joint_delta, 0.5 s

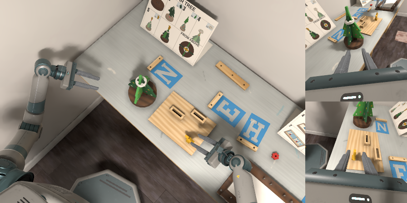R joints 70 70 -88 96 -50 48 -74, 592 -329 127, 20 73 -66, 97 -26 1, 44. L joints 23 25 8 108 75 -98 138, 609 243 173, 34 -74 -57, -91 -42 0, 42. Torso joints 740. Base. Camera 277 -263 1392, 29 16 -94, 47 -88 -1

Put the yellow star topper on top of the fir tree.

R454485512450540520416500 L500500500501500500501500 B500500500
